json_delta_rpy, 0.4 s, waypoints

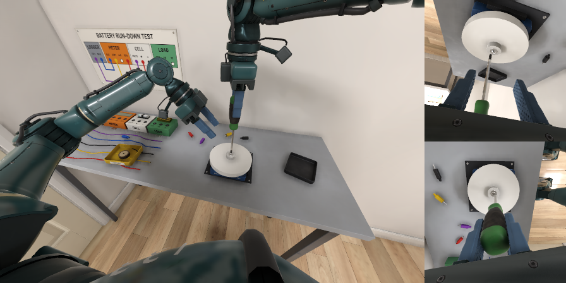R 468 45 1058, -1 0 -100, -97 -24 1, 29. L 471 110 983, 6 -65 -76, 100 8 2, 56. Base. Camera 111 21 1243, 74 19 -65, 25 -97 0

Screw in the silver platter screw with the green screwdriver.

{"right": {"position": {"x": -2.1, "y": -1.0, "z": 0.0}, "rotation": {"roll": 0.2, "pitch": 0.0, "yaw": 44.5}, "grip": 0.00}, "left": {"position": {"x": -0.1, "y": -0.1, "z": -0.4}}}
